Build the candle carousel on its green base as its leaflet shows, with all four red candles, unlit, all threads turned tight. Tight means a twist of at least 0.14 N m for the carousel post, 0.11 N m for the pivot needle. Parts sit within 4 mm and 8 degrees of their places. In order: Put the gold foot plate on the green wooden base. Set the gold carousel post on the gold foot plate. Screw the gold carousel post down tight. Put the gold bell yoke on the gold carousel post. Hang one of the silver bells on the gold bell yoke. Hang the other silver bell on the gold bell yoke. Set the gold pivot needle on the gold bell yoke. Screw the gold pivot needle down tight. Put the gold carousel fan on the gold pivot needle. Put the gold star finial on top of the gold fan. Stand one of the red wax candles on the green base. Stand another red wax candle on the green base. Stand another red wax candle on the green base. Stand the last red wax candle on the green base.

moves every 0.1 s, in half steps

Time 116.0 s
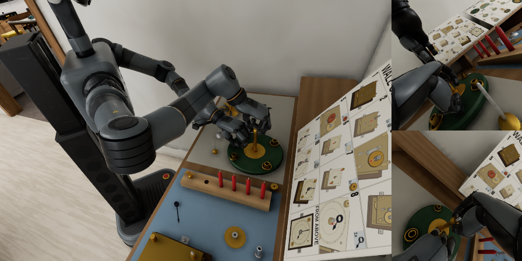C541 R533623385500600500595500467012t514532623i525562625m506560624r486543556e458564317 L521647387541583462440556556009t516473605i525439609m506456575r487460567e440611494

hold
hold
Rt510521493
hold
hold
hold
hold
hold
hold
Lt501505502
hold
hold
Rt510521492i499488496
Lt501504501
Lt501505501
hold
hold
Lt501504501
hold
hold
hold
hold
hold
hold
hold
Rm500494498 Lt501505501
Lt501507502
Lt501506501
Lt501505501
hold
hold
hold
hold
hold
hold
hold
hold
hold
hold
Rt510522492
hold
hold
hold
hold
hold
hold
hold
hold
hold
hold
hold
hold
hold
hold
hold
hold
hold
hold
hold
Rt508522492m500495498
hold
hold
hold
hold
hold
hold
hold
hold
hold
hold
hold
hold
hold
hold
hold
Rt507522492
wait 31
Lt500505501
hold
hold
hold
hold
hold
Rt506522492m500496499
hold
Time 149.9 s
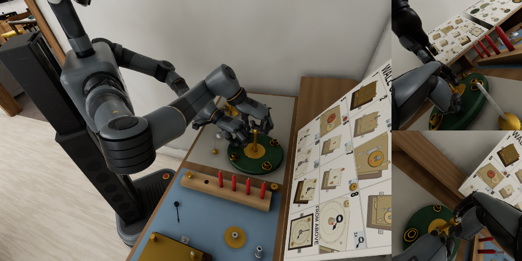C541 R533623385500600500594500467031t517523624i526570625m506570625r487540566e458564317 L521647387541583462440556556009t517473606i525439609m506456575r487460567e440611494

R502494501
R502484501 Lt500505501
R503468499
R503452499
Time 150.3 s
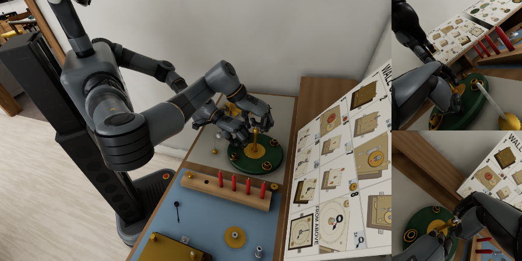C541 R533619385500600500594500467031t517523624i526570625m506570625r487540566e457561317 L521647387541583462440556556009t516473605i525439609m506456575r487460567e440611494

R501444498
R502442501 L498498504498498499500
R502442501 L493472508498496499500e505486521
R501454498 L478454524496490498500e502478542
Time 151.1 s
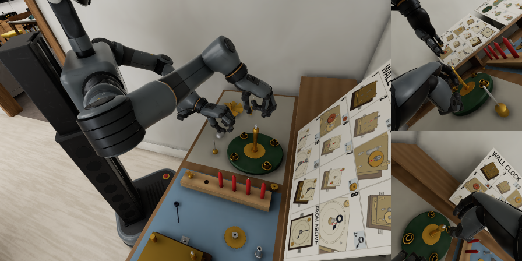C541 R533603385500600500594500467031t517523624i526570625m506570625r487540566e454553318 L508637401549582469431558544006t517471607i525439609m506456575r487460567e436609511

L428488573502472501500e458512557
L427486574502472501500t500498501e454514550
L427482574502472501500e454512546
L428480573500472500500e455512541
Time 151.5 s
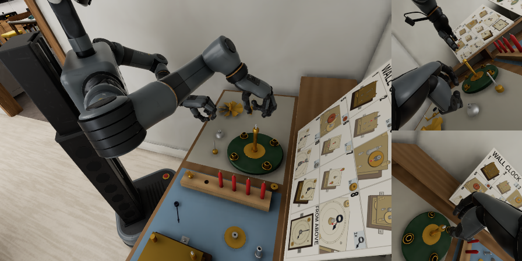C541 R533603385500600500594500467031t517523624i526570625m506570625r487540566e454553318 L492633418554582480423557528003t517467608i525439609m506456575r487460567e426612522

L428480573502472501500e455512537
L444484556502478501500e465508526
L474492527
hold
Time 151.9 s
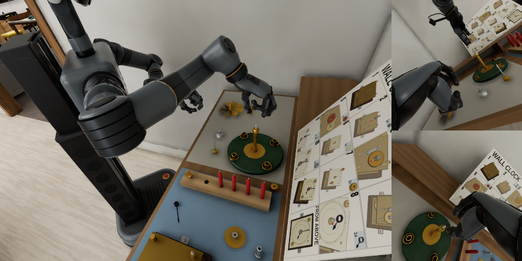C541 R533603385500600500594500467031t517523624i526570625m506570625r487540566e454553318 L481630429556582487420558517003t517467608i525439609m506456575r487460567e418613528

hold
hold
hold
hold
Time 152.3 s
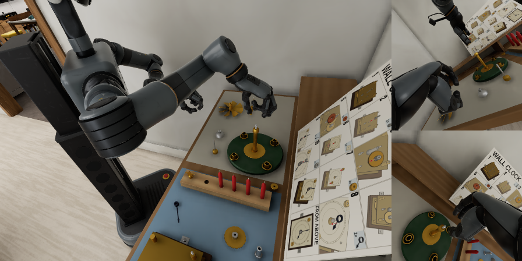C541 R533604385500600500594500467031t517523624i526570625m506570625r487540566e454553318 L481630429556582488420557517003t517467608i525439609m506456575r487460567e418613528

hold
hold
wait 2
R497498501
hold
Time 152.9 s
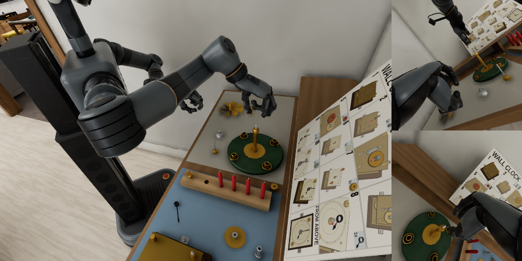C541 R533603385500600500594500467031t517523624i526570625m506570625r487540566e454553318 L481630429556582488420557517003t517467608i525439609m506456575r487460567e418613528

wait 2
Ri500502500m500499500
Rt500492502i501511502m500491494
Rt500479502i502521502m500479478
Rt501473499i503528499m500478464
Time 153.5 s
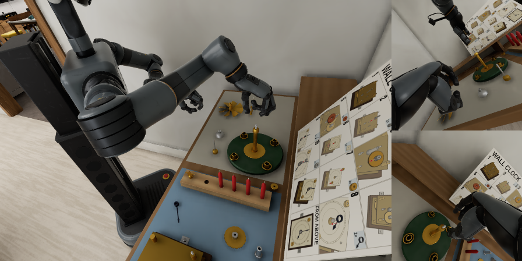C541 R533603385500600500594500467040t516514626i527582627m506559616r487540566e454553318 L481630429556582488420557517003t517467608i525439609m506456575r487460567e418613528

Rt500473496i502524496m500485461
Rt500483496i501514497m500494476
Rm500499488
Rm500500495
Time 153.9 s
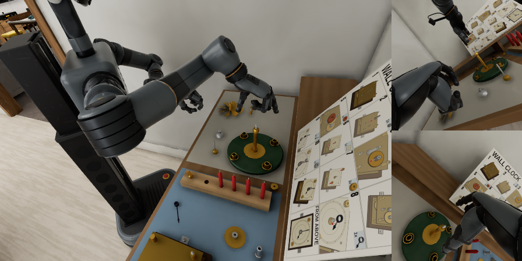C541 R533603385500600500594500467070t517488622i529606624m506544578r487540566e454553318 L481630429556582488420557517003t517467608i525439609m506456575r487460567e418613528

hold
hold
R502506517500486500500t500509502i500498501
R506514535500470500500t500515502i499493501
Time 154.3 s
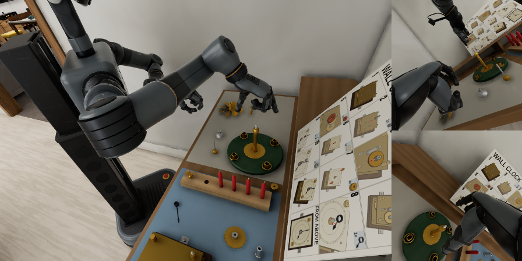C541 R533604386500600500596500471069t517489622i529605624m506544575r487540566e455554318 L481630429556582488420557517003t517467608i525439609m506456575r487460567e418613528

R507518541500464500500t500516498i499489501
R508520539500464500500t500513493i499488500
R507520538500466500500t500512486i499488494
R506518540500466500500t500511487i499488489
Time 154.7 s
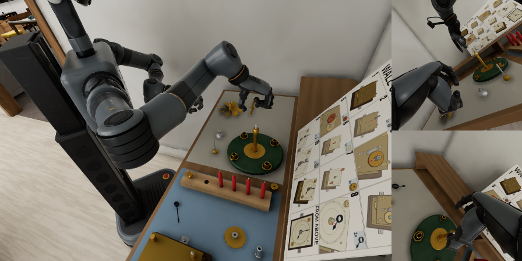C541 R534608395500600500600500498040t517510616i527589624m506544575r487540566e459562318 L481630429556582488420557517003t517467608i525439609m506456575r487460567e418613528

R506518540500464500500t500510491i499488485
R506518540501464498500t500510497i499490490
R506518540503464499500t500506499i499490495
R506518540502464501500t500504500i499492499
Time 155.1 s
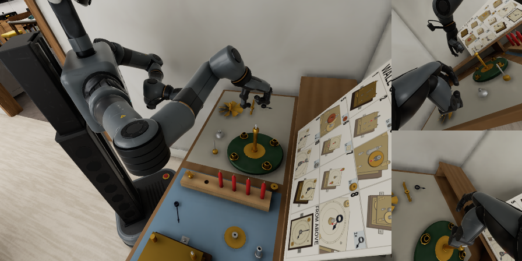C541 R536612404500600500597500525021t517522608i526574609m506544575r487540566e463570320 L481630429556582488420557517003t517467608i525439609m506456575r487460567e418613528

R506518540500466500500
R506520540500466500500
R507518538500466500500t500501500
R507518538500466500500t501499499i500498499
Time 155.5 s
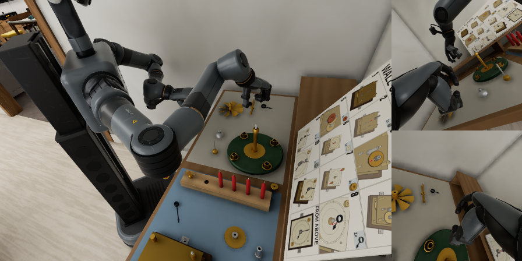C541 R537616412500600499587501550016t517523608i526569609m506544575r487540566e468577323 L481630429556582488420557517003t517467608i525439609m506456575r487460567e418613528

R506516540503464499500t500499500i500500499
R506518540502464501500t500501500i500501500
R506518540500466500500t500501500
R506518540501466498500i500500501
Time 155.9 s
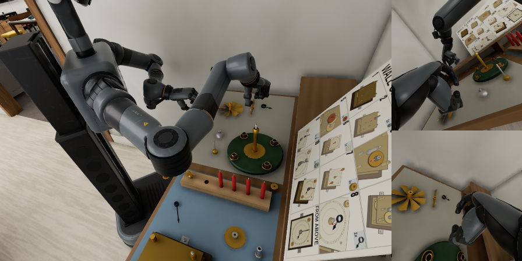C541 R539620421500600499570501571016t517524608i526569609m506544575r487540566e473583328 L481630429556582488420557517003t517467608i525439609m506456575r487460567e418613528

R506518540503464499500
R506518540502464501500
R507518538500466500500
R507518538500466500500
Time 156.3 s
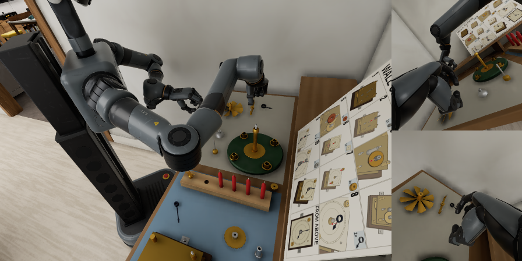C541 R540624430500600500549500587016t517524607i526568609m506544575r487540566e478588335 L481630429556582488420557517003t517467608i525439609m506456575r487460567e418613528

R506518540500464500500
R506518540500464500500
R505518537500466500500
R507518538500466500500
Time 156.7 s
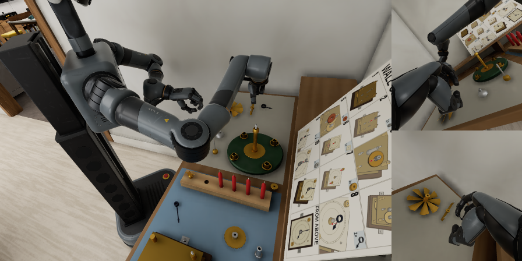C541 R541629438500600500523500597016t517524607i526568609m506544575r487540566e483592345 L481630429556582488420557517003t517467608i525439609m506456575r487460567e418613528

R507518538500466500500
R506516540500464500500
R506516540501464498500
R506518540501464498500
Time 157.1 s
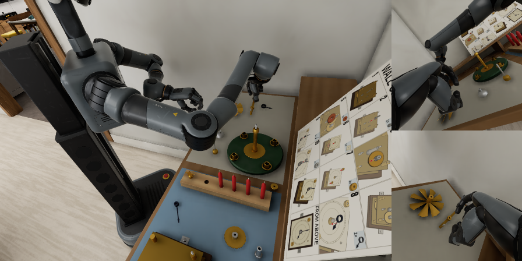C541 R543633447500600500496500600016t517524607i526568609m506544575r487540566e488594357 L481630429556582488420557517003t517467608i525439609m506456575r487460567e418613528

R506518540500466500500
R507518538500466500500
R507518538500466500500
R504522534500468500500
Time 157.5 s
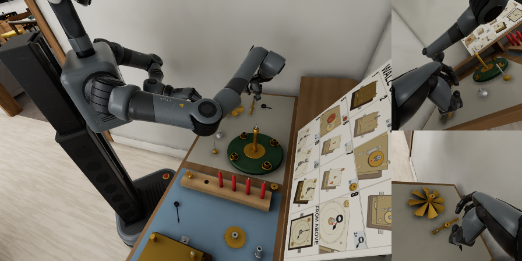C541 R544637455500600500470500595016t517524607i526568609m506544575r487540566e492594372 L481630429556582488420557517003t517467608i525439609m506456575r487460567e418613528

R502530522500480500500
R501534510500492500500
R501522503
hold
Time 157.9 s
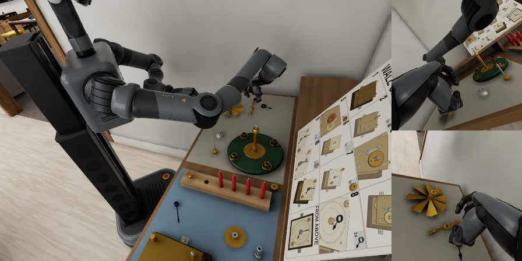C541 R545643459499600500461500592016t517524607i526568609m506544575r487540566e492595379 L481630429556582488420557517003t517467608i525439609m506456575r487460567e418613528

hold
hold
hold
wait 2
R504520497
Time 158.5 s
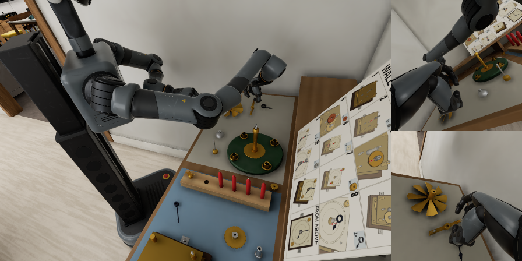C541 R545643459500600500461500592016t517524607i526568609m506544575r487540566e492595379 L481630429556582488420557517003t517467608i525439609m506456575r487460567e418613528

R505540496e497508505
R503550499e496510507
R503546499
R500534500
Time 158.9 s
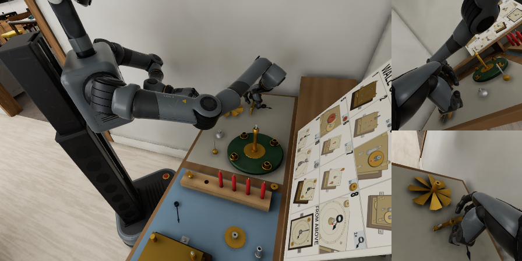C541 R546653458499600500461500592016t517524607i526568609m506544575r487540566e491597381 L481630429556582488420557517003t517467608i525439609m506456575r487460567e418613528

R500520500
R500510500
hold
hold
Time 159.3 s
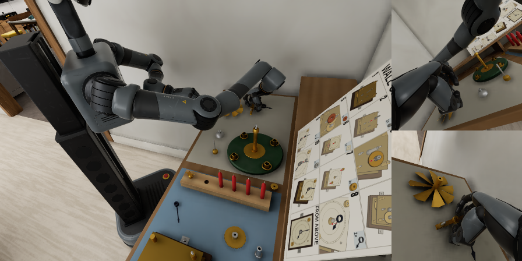C541 R546656458499600500461500592016t517524607i526568609m506544575r487540566e491599382 L481630429556582488420557517003t517467608i525439609m506456575r487460567e419613528

R498500499500498500500t500503500i500497500
R498500499500496500500t500505500i500495500
R500498500i500495500
Ri500495500
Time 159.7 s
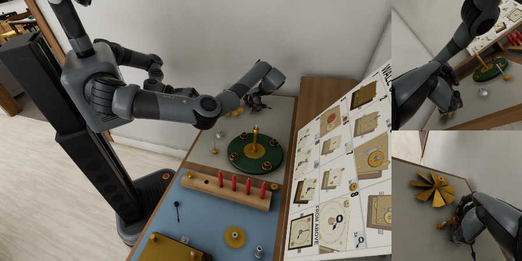C541 R546656458499600500459500591010t517528608i525564609m506544575r487540566e491598382 L481630429556582488420557517003t517467608i525439609m506456575r487460567e418613528

Rt500502500i500495500
Ri500494500
Rt500502500i500494499
Rt500499500i500499499
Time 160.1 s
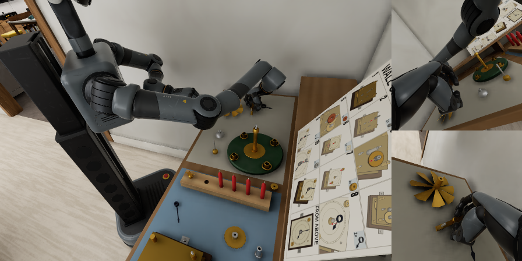C541 R545656458499600500460500591005t517529608i525559610m506544575r487540566e491598382 L481630429556582488420557517003t517467608i525439609m506456575r487460567e418613528

Rt500502499i500498498m500500499r500500499
Rt501504498i500496497m500500497r500500497
R500496500t501506497i500495497
R500488500t501505498m500500497r500500497
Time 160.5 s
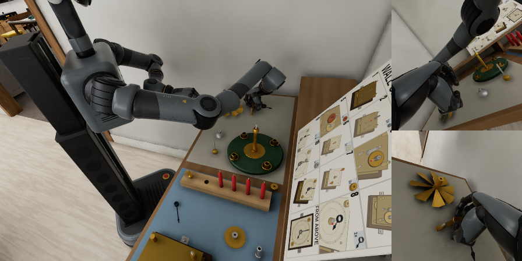C541 R546655458499600500460500591005t517530607i525559609m506544572r487540564e491598382 L481630429556582488420557517003t517467608i525439609m506456575r487460567e418613528

R500478500t501504499i500495498m500500497r500500497
R500470500t501502500i500497499m500500497r500500497
R500466500t500502499m500500497
R500466500m500500497r500501499
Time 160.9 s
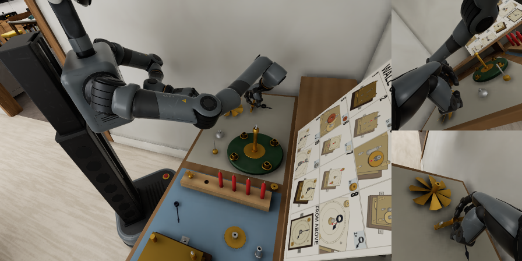C541 R546650458500600500460500591005t518530607i525558609m506544569r487540561e491596381 L481630429556582488420557517003t517467608i525439609m506456575r487460567e418613528

R499478502t500503499i500497499r500501499
Ri500496498m500500498r500501499
Rt501504499m500500498r500501498
Rt501505498i500495498m500501498
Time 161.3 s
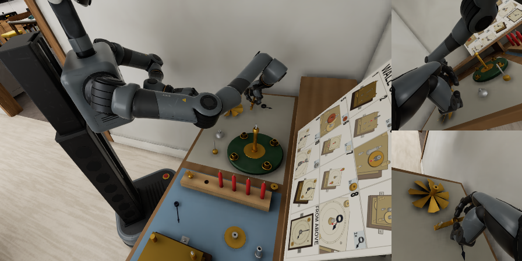C541 R546647458499600500460500591005t517530608i525558609m506544566r487541559e492596380 L481630429556582488420557517003t517467608i525439609m506456575r487460567e418613528

R497492496t501506497i500494497m500501498r500501498
R486460479
R475426459500502500500t501508497i500493497m500500499
R468408450499504502500r500501499e498472421
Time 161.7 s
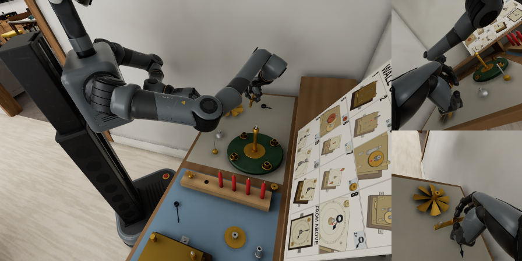C541 R543639454500600500460500592005t517530607i525558609m506545564r486542557e492594372 L481630429556582488420557517003t517467608i525439609m506456575r487460567e418613528

R466408450498504504500
R467408452
R468412450498502504500
R467420443498504504500
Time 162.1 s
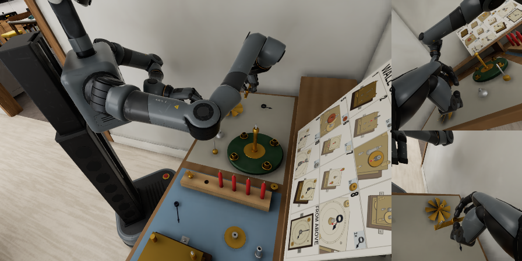C541 R536619443499600499462500593004t517530608i525558610m506545564r486543556e490588358 L481630429556582488420557517003t517467608i525439609m506456575r487460567e418613528

R467436434500504504500
R467460418500504504500
R470484404
R482496399498502504500e455474423
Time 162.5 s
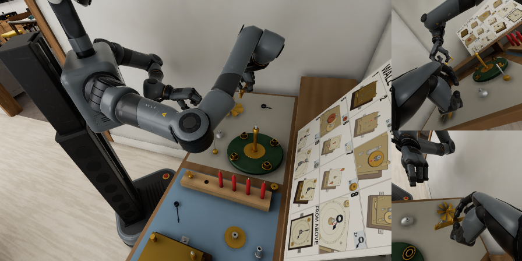C541 R529609426497600499465500594004t517530608i525558610m506545564r486543556e484584342 L481630429556582488420557517003t517467608i525439609m506456575r487460567e418613528

R494500394498504504500e455472432
R507502395498504504500e457480445
R516504395498502504500e464478458
R525504393498502504500
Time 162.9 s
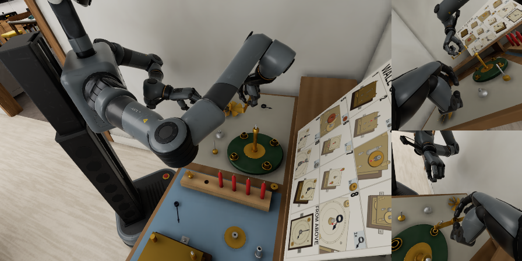C541 R530610403496600498467500595004t517530608i525558610m506545564r486543556e474578329 L481630429556582488420557517003t517467608i525439609m506456575r487460567e419613528

R527508401500504504500
R520520429
R510528460
R504522484497500501500
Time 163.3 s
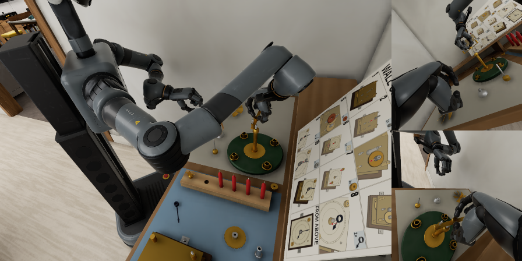C541 R534614387494600499469499595004t517530608i525558610m506545564r486543556e470577326 L481630429556582488420557517003t517467608i525439609m506456575r487460567e419614528

hold
R500500500
hold
hold
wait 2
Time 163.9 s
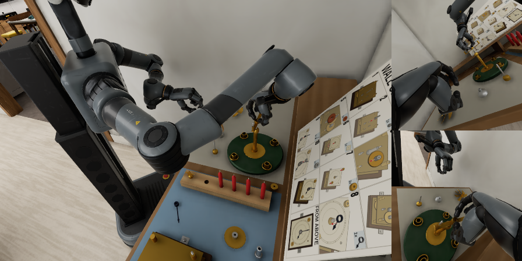C541 R534615386494600498469500595004t517530608i525558610m506545564r486543556e470577326 L481630429556582488420557517003t517467608i525439609m506456575r487460567e419614528

R497504501504500502500
R496508498507502504500
R498510499505502503500
R498508499
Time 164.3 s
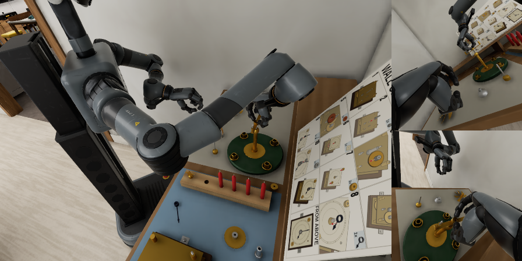C541 R534616386492600501470497595004t517530608i525558610m506545564r486543556e470578325 L481630429556582488420557517003t517467608i525439609m506456575r487460567e419614528

R499508502
R499506502
hold
R500502500
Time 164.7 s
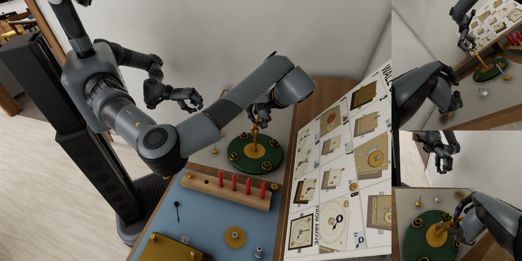C541 R534618386492600501470496595004t517530608i525558610m506545564r486543556e470578325 L481630429556582488420557517003t517467608i525439609m506456575r487460567e419614528

hold
hold
R498506499
R498514499t501507498i499492495
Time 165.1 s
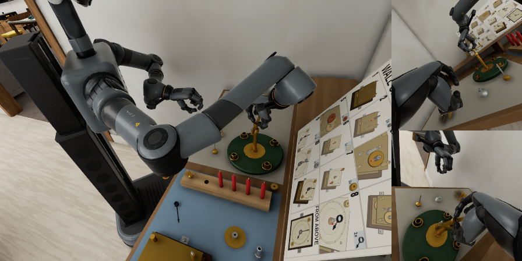C541 R534619386492600501470496595004t517530608i525558610m506545564r486543556e470579325 L481630429556582488420557517003t517467608i525439609m506456575r487460567e419614528

R500516500
R500514500
R500508500
hold
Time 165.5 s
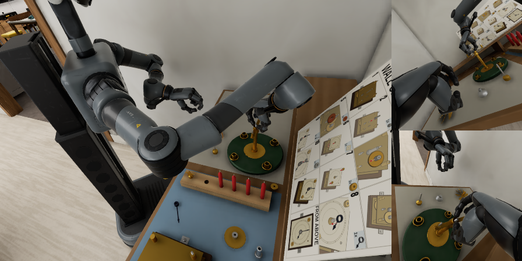C541 R534622386492600501470496595005t517530608i525557610m506545564r486543556e470580325 L481630429556582488420557517003t517467608i525439609m506456575r487460567e419614528

hold
R500502500t501504499i500496498
Rt501500500i500499500
Rt500499500i500501500
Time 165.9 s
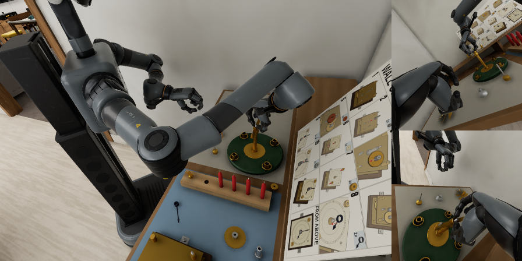C541 R534622386492600501470497595005t517530608i525557610m506545564r486543556e470580325 L481630429556582488420557517003t517467608i525439609m506456575r487460567e419614528

Rt500498500i500502500
Rt500497500i501503500
Rt500496500i500504500
Rt500492500i501510500m500499504r500498504
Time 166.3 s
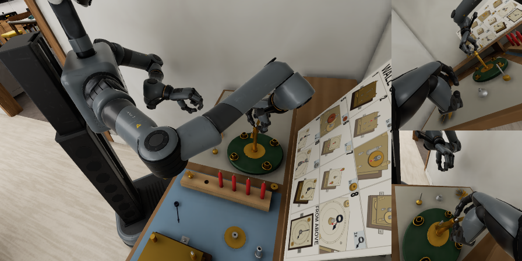C541 R534622386492600501470496595009t517527608i525561610m506545564r486543556e469580325 L481630429556582488420557517003t517467608i525439609m506456575r487460567e419614528

Rt500495500i501508499m500500506r500497506
Rt500499499m500500506r500498507
Rm500500506r500499505
R500498500m500499505r500500504
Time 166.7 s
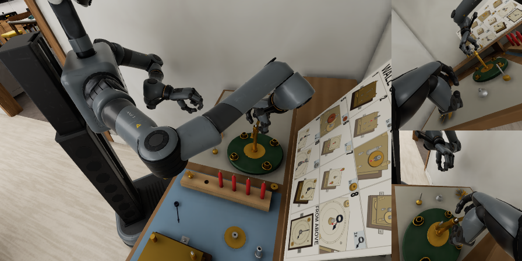C541 R534622386492600501470496595016t517524607i526568609m506544571r487540564e469580325 L481630429556582488420557517003t517467608i525439609m506456575r487460567e419614528

hold
R500494500m500500502
R500490500r500500501
R500484500
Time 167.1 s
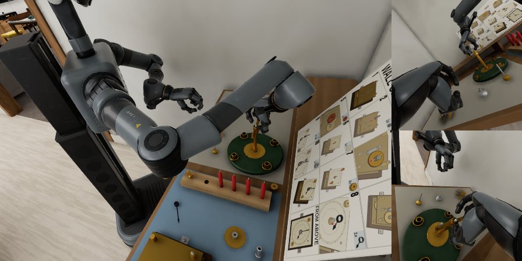C541 R534621386492600501470496595016t517524607i526569609m506544575r487540566e470579325 L481630429556582488420557517003t517467608i525439609m506456575r487460567e419614528

R498472499
R499460497
R502452492
R511450476
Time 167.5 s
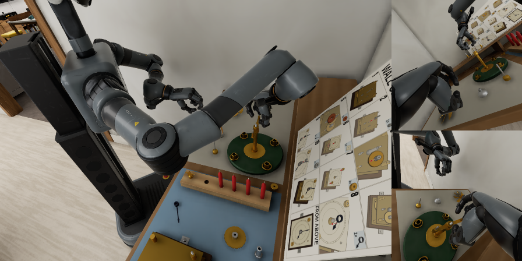C541 R534613385492600501470496595016t517524607i526569609m506544575r487540567e470577325 L481630429556582488420557517003t517467608i525439609m506456575r487460567e419614528

R520452456
R525458441e508482507
R529464434e511484508
R523474446
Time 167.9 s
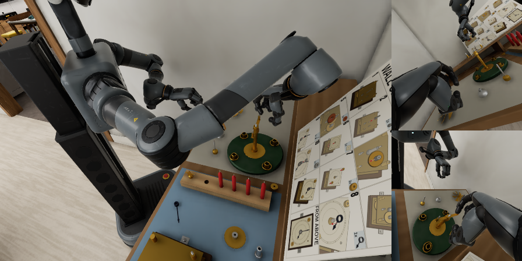C541 R539603373492600502470496595016t517524607i526569609m506544575r487540567e471574326 L481630429556582488420557517003t517467608i525439609m506456575r487460567e419613528

R509490475
hold
hold
hold
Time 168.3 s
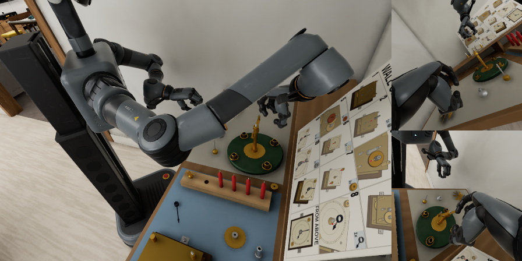C541 R540602370492600501470496595016t517524607i526569609m506544575r487540567e472573327 L481630429556582488420557517003t517467608i525439609m506456575r487460567e418613528

B500500492
B500500477
R499500497502500501500 B500500458
L498500495 B500500445
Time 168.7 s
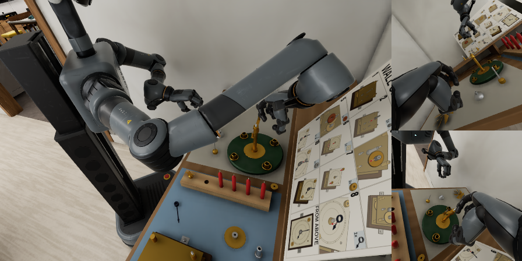C541 R537602361492600502476496597016t517524607i526569609m506544575r487540567e466573322 L481630423555582484421557522003t517467608i525439609m506456575r487460567e425613526

R499500493 B500500436
B500500432
B500500432
B500500437
